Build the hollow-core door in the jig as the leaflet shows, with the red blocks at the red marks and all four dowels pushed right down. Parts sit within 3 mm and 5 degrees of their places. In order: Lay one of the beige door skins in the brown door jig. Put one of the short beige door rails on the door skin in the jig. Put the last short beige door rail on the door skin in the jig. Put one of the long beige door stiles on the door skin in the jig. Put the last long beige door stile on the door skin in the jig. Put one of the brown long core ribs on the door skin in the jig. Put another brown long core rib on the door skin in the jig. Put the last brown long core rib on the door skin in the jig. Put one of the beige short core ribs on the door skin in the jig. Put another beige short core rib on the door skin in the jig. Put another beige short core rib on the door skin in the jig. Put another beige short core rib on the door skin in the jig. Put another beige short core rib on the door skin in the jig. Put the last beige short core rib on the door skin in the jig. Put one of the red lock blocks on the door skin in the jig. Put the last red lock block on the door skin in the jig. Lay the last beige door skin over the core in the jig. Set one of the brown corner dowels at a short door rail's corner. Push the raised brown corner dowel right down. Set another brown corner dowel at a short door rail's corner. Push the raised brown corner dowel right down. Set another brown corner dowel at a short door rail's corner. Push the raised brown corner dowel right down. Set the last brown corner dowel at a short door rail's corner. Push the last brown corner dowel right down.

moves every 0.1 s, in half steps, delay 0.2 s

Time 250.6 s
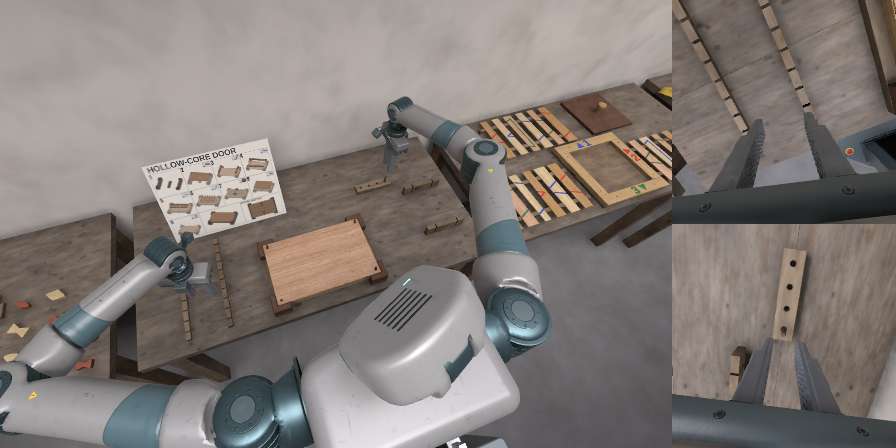C559 R560747465500600500468500595028e602662393 L407740333500600500600500506049e367663258

R503562496
R501544496
R503530496
hold
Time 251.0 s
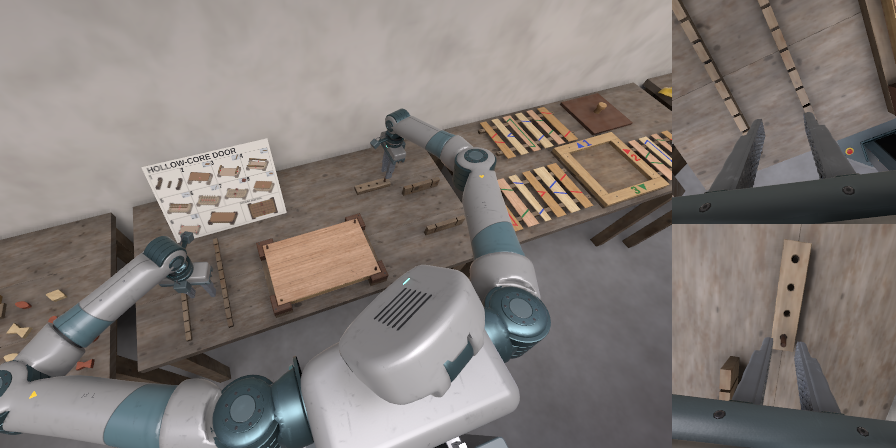C559 R560758465500600500468500595028e599669392 L407740333500600500600500506049e367663258

R502506498
hold
R502500498500500500472
hold
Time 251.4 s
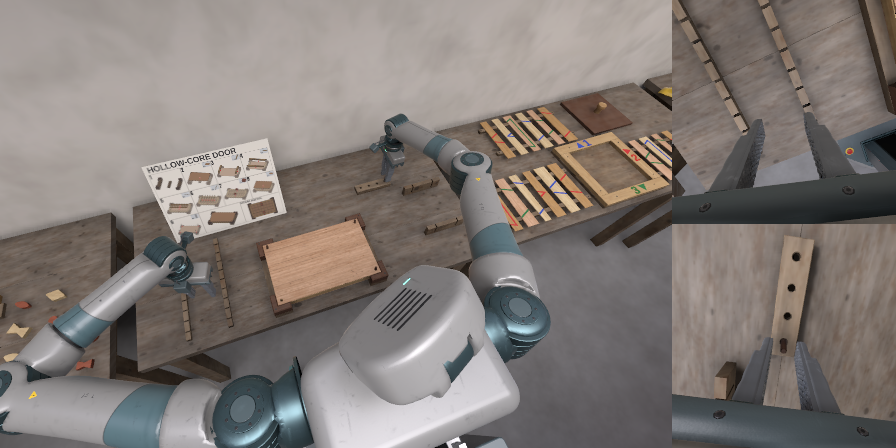C559 R560761465500600500468500595028e599670392 L407740333500600500600500506049e367663258

hold
hold
hold
hold
